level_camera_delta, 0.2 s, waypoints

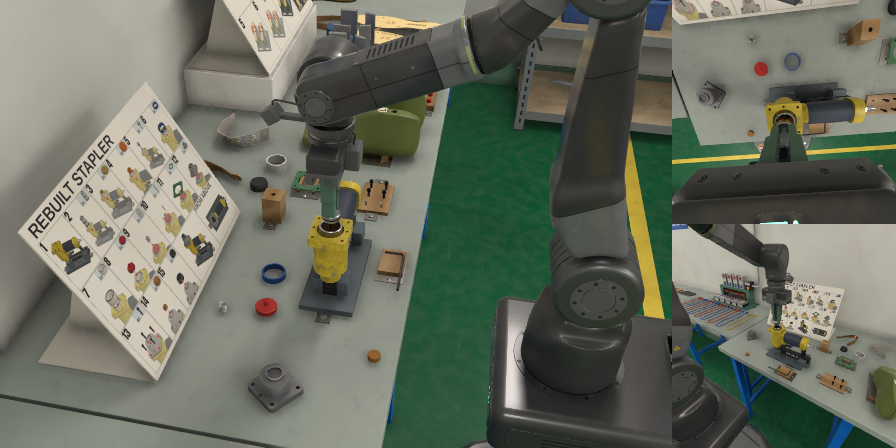R -5 679 898, 0 100 0, 20 0 98, 12. Base. Camera 1673, 0 62 78, 100 -1 0

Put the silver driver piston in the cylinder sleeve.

R500505500500500500497
